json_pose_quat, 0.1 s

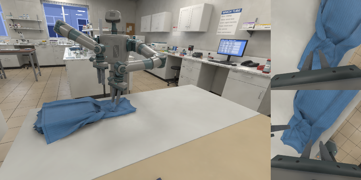R 532 49 196, 0 0 -100, -46 -89 0, 32. L 654 200 105, -1 -17 -98, -29 -94 17, 26. Base. Camera 1466 485 555, -91 -15 -38, -18 98 4
{"right": {"position": [0.532, 0.049, 0.196], "rotation": [0.001, -0.972, 0.234, 0.000], "gripper": 0.032}, "left": {"position": [0.654, 0.200, 0.105], "rotation": [0.088, 0.985, -0.146, 0.007], "gripper": 0.026}, "base": [0.000, 0.000, 0.000]}

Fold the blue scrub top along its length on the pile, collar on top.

{"right": {"position": [0.531, 0.045, 0.200], "rotation": [0.000, -0.958, 0.287, 0.001]}, "left": {"position": [0.678, 0.197, 0.139], "rotation": [0.054, 0.973, -0.226, 0.003]}, "base": [0.000, 0.000, 0.001]}
